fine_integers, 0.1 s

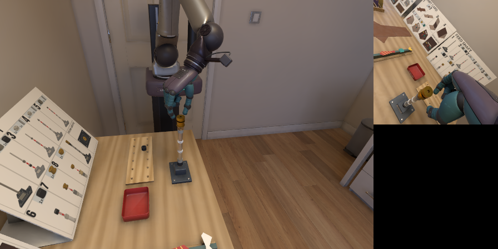R 517 -2 240, 0 0 -100, 42 -91 0, 16, tips 15 25 124, 15 69 125, 6 43 74, -10 40 66, -21 39 59. Camera 1030 -80 533, -82 17 -54, 18 98 3
51668,-244,23951,30673,6696,21,1625,1531,2496,12445,1518,6933,12522,647,4309,7413,-999,3988,6603,-2134,3936,5940

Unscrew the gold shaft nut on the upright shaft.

53532,576,23918,30668,6709,11,982,1530,3196,12345,1618,6233,12422,647,4309,7313,-999,4088,6503,-2134,3936,5840
